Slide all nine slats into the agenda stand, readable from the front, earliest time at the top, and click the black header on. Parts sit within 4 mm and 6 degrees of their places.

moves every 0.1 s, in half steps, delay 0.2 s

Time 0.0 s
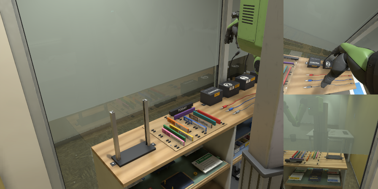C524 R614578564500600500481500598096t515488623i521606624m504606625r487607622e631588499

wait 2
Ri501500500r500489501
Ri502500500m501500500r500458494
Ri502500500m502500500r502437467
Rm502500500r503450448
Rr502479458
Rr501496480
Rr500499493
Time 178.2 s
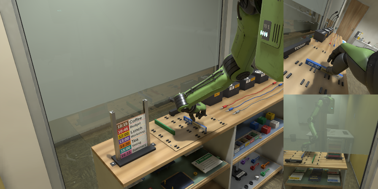C524 R561664524508595530580477555015t515532624i524562625m506562626r490540566e586578468

R498520499495500503500
R500518500
R500514500498500501500
R500510500498500501500
R500506500
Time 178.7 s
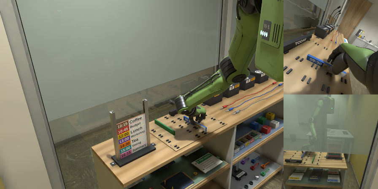C524 R560670524506596526581480556015t515532624i524562625m506562626r490540566e582579466

hold
hold
hold
Rt500504500i500496500m501494499
hold
R502500501t500504500i500495500m500494500
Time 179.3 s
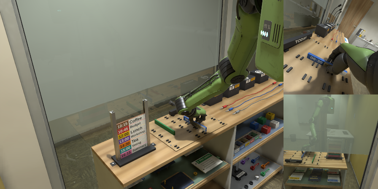C524 R560670524505597525581481556013t515533624i524561625m506561626r490540566e581579466

Rt500504500i500495500m500495500
Rt500499500i500495500m500501500
Rt500502499i500499499m500498499
Rt500508497i499497498m499496498r500501498
Rt501514495i498495497m499493497r500500497
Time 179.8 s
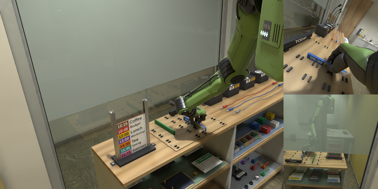C524 R560670524505597525581481556006t516535625i524556626m507557626r490540566e582579466

R500496500t501514495r500500497
R500490500501500498500i499494498r500500497
R500482500503500497500t501513496m500494497r500500497
R499474498504500495500r500500497
R499468498504500495500r500500497
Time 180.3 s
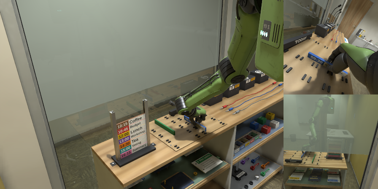C524 R560669524506596526580480556003t515537624i524556625m506555625r490540561e582579467

R498466499504500493500
R500468500504500495500r500501497
R499470498504500495500
R499478498503500497500
Rr500501499
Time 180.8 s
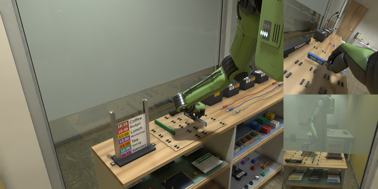C524 R560661524511595530579474555003t515537624i524556625m506555625r490541557e586577469

R502498501
hold
hold
Rr500498501
hold
hold
Rr500498501
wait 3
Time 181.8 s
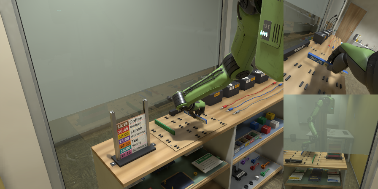C524 R560659524512594531579472555003t515537624i524556625m506555625r490539558e587576469

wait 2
R500494500e498494499
R500480500e498480499
R500464500e500464500
R501454498e502456501
R501454498e500454500
R502464501e500464500
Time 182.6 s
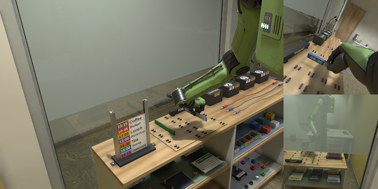C524 R560653524512594531579472555003t515537624i524556625m506555625r490539558e587570469

R500482500
hold
hold
hold
hold
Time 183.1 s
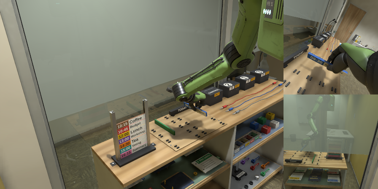C524 R560648524512594531579472555003t515537624i524556625m506555625r490539558e587565469

R487488494498492499500
R467474490494482500500
R443456483491468502500
R422442476489458501500
R410434473489454501500
R408432472491456502500
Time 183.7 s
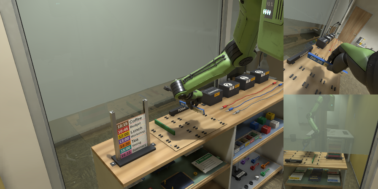C524 R549640520506596527566476571003t515537624i524556625m506555625r490539558e591562473

R411432469493458502500
R410432466493458502500
R411432463495456503500
R412432461495456503500
R415432457498456501500
